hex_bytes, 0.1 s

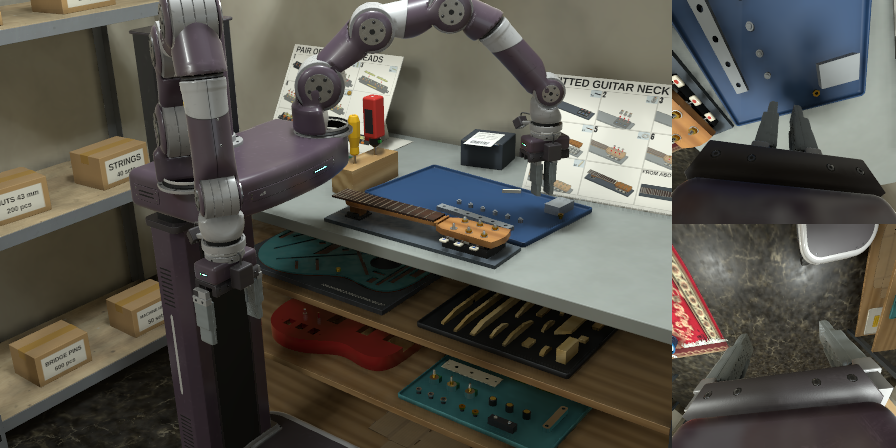R -203 681 1225, 0 100 0, 64 0 77, 94. L 426 675 1764, -1 100 0, 96 1 27, 20. Base. Camera 767, -2 39 92, 100 5 0

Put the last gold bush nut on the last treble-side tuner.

8008057FE8008008000007EF8BF8627FE7FF67ECAA800800800
